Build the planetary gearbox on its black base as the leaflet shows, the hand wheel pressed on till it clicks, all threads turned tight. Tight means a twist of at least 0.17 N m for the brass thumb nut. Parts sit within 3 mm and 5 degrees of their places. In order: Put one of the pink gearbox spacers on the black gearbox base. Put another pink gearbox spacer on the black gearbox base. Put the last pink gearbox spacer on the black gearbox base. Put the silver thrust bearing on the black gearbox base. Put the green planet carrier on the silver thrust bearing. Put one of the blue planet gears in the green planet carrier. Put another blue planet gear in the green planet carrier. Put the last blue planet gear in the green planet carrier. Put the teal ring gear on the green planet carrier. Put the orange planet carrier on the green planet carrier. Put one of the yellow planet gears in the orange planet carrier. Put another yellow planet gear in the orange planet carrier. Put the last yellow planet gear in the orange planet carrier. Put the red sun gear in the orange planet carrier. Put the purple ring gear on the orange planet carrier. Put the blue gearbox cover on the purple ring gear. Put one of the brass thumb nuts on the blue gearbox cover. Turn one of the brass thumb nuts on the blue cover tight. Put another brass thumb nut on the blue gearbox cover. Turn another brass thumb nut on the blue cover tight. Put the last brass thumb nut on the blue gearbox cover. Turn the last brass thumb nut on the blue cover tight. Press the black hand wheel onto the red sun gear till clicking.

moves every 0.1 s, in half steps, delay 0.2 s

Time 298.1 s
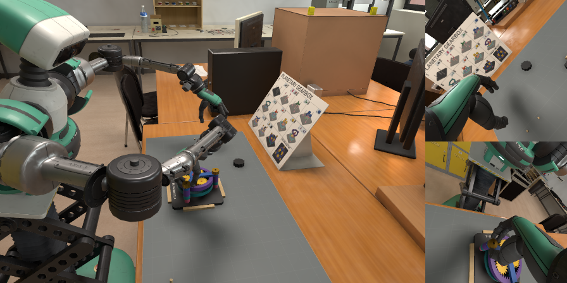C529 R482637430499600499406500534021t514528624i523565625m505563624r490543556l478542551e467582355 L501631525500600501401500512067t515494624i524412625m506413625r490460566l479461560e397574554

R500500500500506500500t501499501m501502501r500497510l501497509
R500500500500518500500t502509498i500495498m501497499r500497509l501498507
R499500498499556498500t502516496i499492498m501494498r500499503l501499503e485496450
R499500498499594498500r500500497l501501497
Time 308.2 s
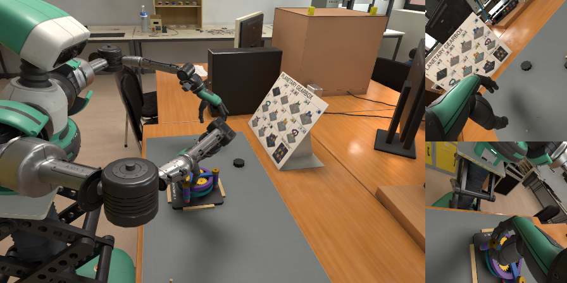C529 R482638431500600500407500537020t514529624i524565625m506564625r490541560l479540554e467582354 L501631525500600501401500512067t515494624i524412625m506413625r490460566l479461560e397574554

Rt501500500
hold
Rr500500501
R500500500500502500500t501504500i500498500m500498500l501500501
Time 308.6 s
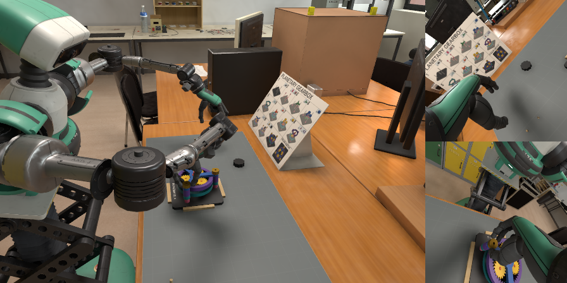C529 R482638430499600499402500519021t514528624i524565625m506564625r490541563l478539557e468580359 L501631525500600501401500512067t515494624i524412625m506413625r490460566l479461560e397574554

R499500498500506500500t502513497i499494498m500494498r500500499l501500500
R499500498499524498500t502521494i498490497m500491497r500500497l500501498
R497500499499566498500t503523492i498489496m500490496l500500498
R497500499502604499500t503523492m500490496r500500497l501501498e467496407
R499500498502622499500t504526490i498488496m499489495r500500497l501501498
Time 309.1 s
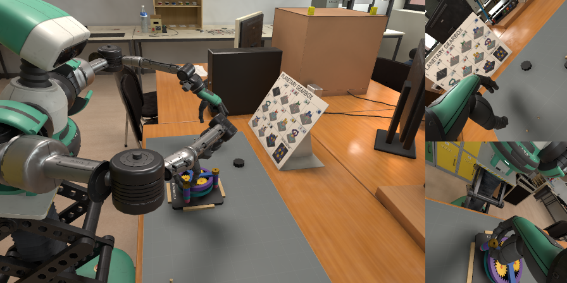C529 R482638430500600498405501532017t514531624i523563625m506562624r490541561l479540556e467581357 L501631525500600501401500512067t515494624i524412625m506413625r490460566l479461560e397574554

R499500498500622500500t504529487i498487495m499487494l500501498e454482407
R500500500500612500500t505532485i498485494m499485493r500501497l500500498
R500500500502602499500i498484494l500500498e460462441
R498500501502592499500l500501498
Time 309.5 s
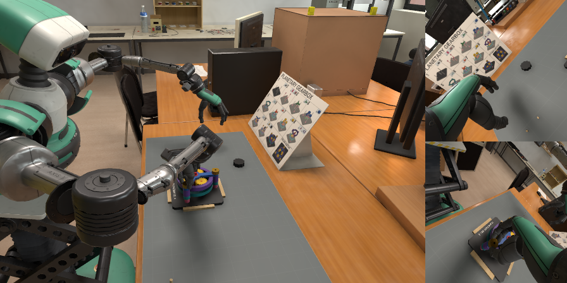C529 R482638430500600498461502592015t514532623i523563625m505562624r490541558l479541553e460579338 L501631525500600501401500512067t515494624i524412625m506413625r490460566l479461560e397574554

R498500501502582499500t504530487i498485495m501487494r499501499
R498500501500576500500t503528488i498486495e489466489
R498500501500576500500t503526490i497487496m501488495r499502499
R496502502500580500500t504523491i497489496m500489495
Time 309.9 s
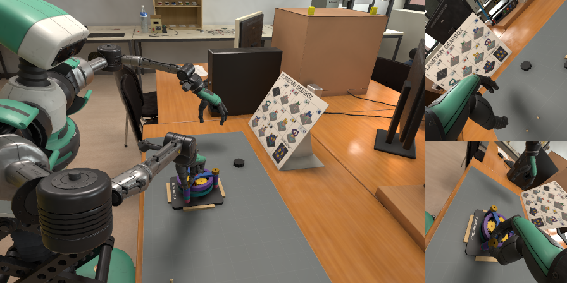C529 R482638430500600499524501597015t514532623i525562625m506562624r490542556l478542551e453572329 L501631525500600501401500512067t515494624i524412625m506413625r490460566l479461560e397574554

R498500501500582500500t504522492i497490497m499490496e514498518
R498500501500590500500t504520493i498491497m499490496
R501502502498606501500t504519493e544494568
R501502502497620499500
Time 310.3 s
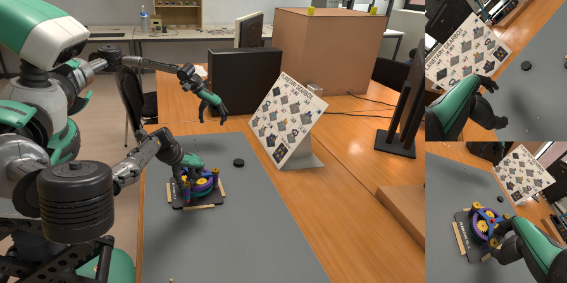C529 R482638430499600500573500568016t514532623i524563625m506562625r489543556l478542551e454569330 L501631525500600501401500512067t515494624i524412625m506413625r490460566l479461560e397574554

R501500502497626499500t504522492i498489496m500489495e557502615
R501500502497626499500t504527489i498487495m500488494
R501500502497624499500t505529488i498486495m500487494e536504622
R499500503497602499500t505531487i498486495m500486494e519478603
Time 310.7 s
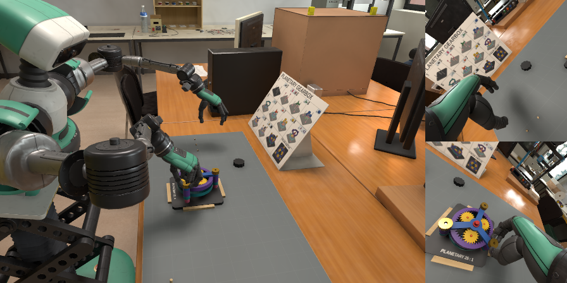C529 R482638430500600501599500490016t514531623i524562625m505562624r489543556l478542551e463569347 L501631525500600501401500512067t515494624i524412625m506413625r490460566l479461560e397574554

R500498500497556499500t506532486i497486495m500486493
R500500500t506530487i497486495
Rt506528488i497487495m500486493
Rt505527489m500487494
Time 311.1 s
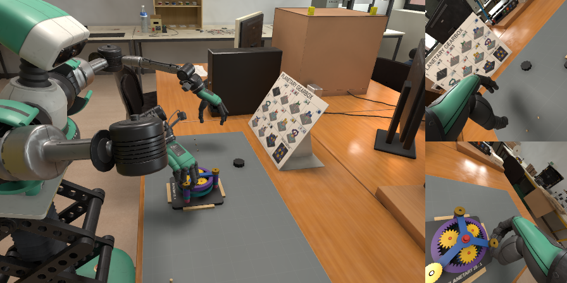C529 R482638430501600500578499438015t514532623i524562625m506562624r489543556l478542551e468567365 L501631525500600501401500512067t515494624i524412625m506413625r490460566l479461560e397574554

R501500502498498501500t502515495i499493498m500493497
R501500502498492501500t500502500i500499500m499499500
R500500500499468503500t499499500i500501500m499501500
R502500499499426503500t500499500i500501500m500501500e486482441
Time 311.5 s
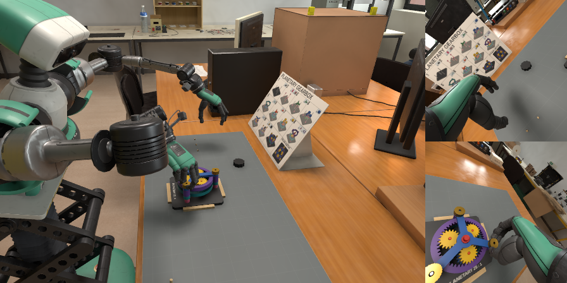C529 R482638430501600500579499438016t514531624i524563625m506562624r489543556l478542551e468567365 L501631525500600501401500512067t515494624i524412625m506413625r490460566l479461560e397574554

R500500500498392501500t500499500i500501500m500501500
R499498498500380500500i500501500e462486390
R498500496500380500500i500500499
R498498496500382500500t499501499i500499499e448500398
